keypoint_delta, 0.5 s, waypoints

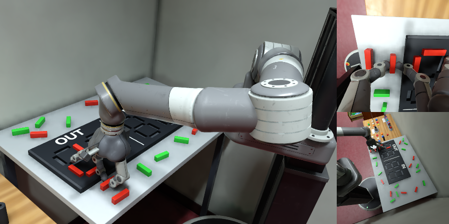R -108 609 672, -4 100 3, -79 -5 62, 13, tips 0 -19 176, 30 125 157, 0 17 178, -30 125 157. Camera 1439, 5 48 88, 99 -11 0

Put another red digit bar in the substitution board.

R500490499489500509510501494t500511495i500489509m500483492r500489509
